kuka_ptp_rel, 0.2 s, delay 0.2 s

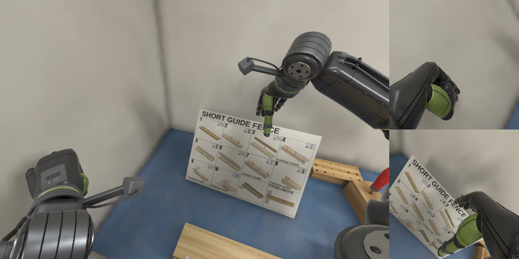R joints 66 82 -38 122 72 -104 67, 385 -410 1136, -9 8 -99, 80 -59 -12, 96, tips 15 -12 123, 21 105 124, 4 106 126, -13 107 122, -27 102 103. L joints 35 3 -45 139 -31 -111 33, 438 73 1118, 57 7 -82, -81 -11 -57, 0, tips 21 -44 80, 17 -48 124, 6 -44 75, -10 -40 66, -22 -38 59. Torso joints 466. Base. Camera 97 -42 1447, 69 -35 -63, -45 -89 0

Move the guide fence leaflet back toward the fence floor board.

R: PTP_REL {A1 0.01, A2 -0.03, A3 0.05, A4 0.13, A5 0.03, A6 -0.10, A7 0.13}
L: PTP_REL {A1 -0.01, A2 0.01, A3 -0.01, A4 0.07, A5 -0.02, A6 -0.04, A7 -0.02}
